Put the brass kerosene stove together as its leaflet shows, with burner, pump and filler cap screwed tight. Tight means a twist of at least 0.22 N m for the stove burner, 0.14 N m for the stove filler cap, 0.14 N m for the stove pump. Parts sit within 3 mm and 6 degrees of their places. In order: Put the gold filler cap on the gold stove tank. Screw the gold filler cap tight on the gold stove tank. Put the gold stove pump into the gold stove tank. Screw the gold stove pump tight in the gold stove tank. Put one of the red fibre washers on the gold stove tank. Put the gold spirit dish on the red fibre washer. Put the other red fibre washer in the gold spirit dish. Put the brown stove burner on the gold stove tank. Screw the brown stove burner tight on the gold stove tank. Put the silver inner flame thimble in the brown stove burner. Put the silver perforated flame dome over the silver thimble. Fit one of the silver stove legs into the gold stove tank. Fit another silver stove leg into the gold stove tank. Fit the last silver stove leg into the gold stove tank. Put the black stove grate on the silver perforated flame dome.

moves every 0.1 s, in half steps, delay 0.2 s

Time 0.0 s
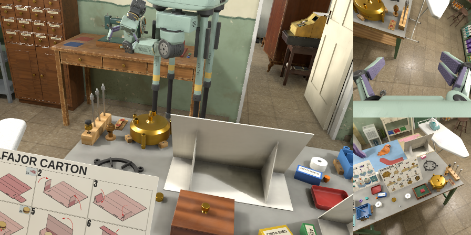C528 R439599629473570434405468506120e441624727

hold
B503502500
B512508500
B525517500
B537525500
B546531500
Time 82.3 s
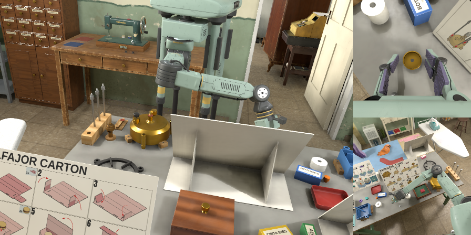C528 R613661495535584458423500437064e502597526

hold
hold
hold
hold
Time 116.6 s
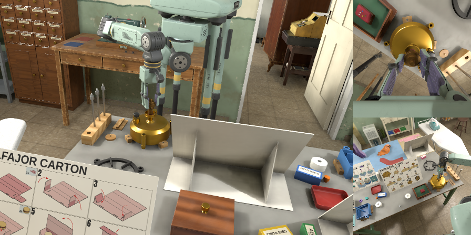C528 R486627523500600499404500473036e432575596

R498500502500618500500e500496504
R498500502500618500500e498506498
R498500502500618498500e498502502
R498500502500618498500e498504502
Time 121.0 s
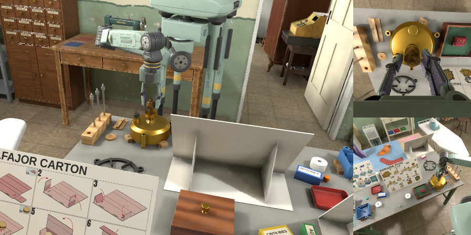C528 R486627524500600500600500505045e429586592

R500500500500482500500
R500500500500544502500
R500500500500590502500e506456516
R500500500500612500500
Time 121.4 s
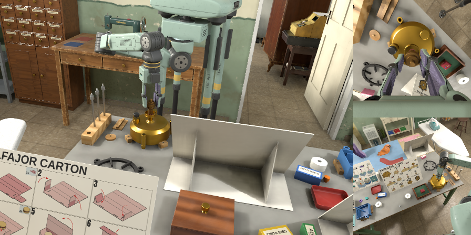C528 R486627524500600500592500539037e429588591

R498500500500616500500
R498500500500618500500e514446522
R498500498500618500500e514452518
R498500500500616500500e508478508
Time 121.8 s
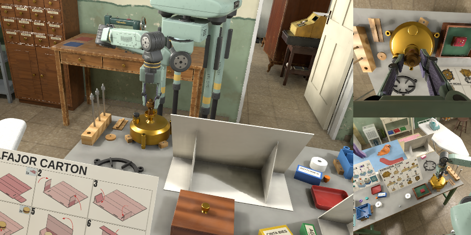C528 R486627524500600500593500463036e431578595

R498500500500616500500e502500498
R498500500500618502500e500500498
R498500500500618500500e502498498
R498500500500616500500e502494502
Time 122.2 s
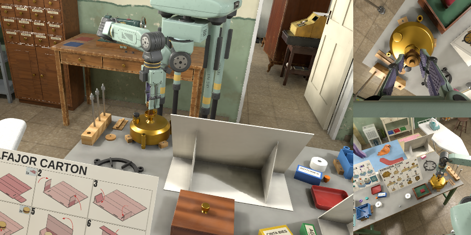C528 R486627524500600500536500407036e432576596

R498500500502614500500e500502498
R498500500502618500500e500502498
R498500500502616500500e498506498
R498500502502616500500e502496500
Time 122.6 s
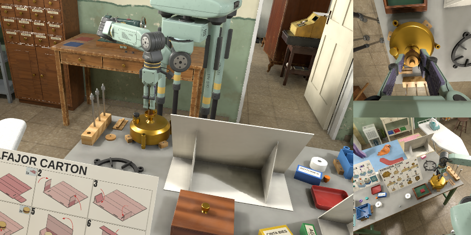C528 R486627524500600500456500410036e432575596

R498500502502614500500e500500500
R498500502502614500500e498506496
R498500502502618498500e498502500
R498500502500616498500e500498502
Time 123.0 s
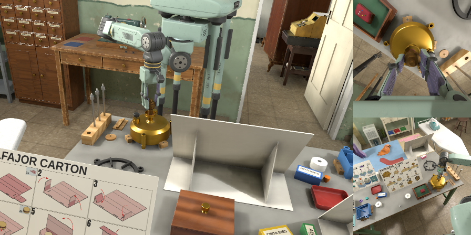C528 R486627523500600500404500471036e432575596

R498500502500618498500e502496504
R498500502500616498500e498508500
R498500502500616498500e498506500
R500500502500616498500e496508500
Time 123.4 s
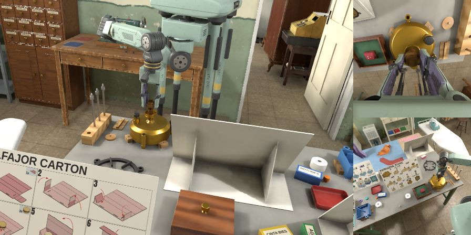C528 R486628523500600500414500551036e432575596

R500500502500618498500e500498504
R500500502500618500500e500502500
R500500502500618500500
R500500502500618500500e502492506
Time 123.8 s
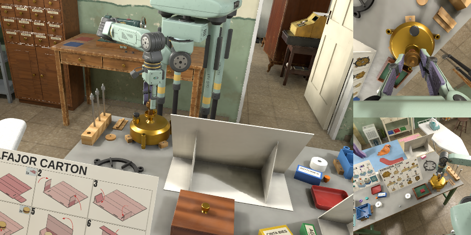C528 R486628524500600500479500598036e432575596

R500500500500610500500e502490506
R500500500500572500500
R500500500500528500500
hold
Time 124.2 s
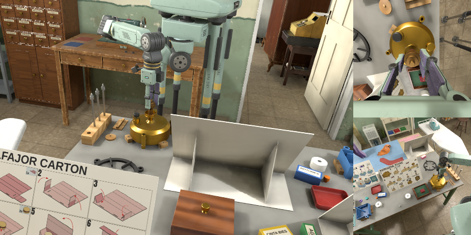C528 R486628524500600500554500584036e433572597

hold
R500500500500502500510
R500500500500496500509
R500500500500460500500
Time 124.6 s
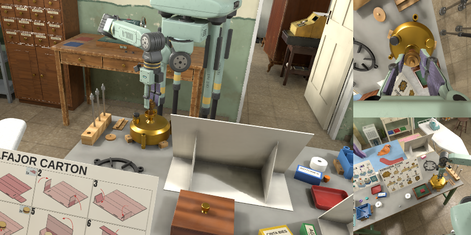C528 R486628524500600500559500581037e433572597

R500500500500420500500
R500500500500396500500e484552482
R500500500500392500500
R500502500500390500500
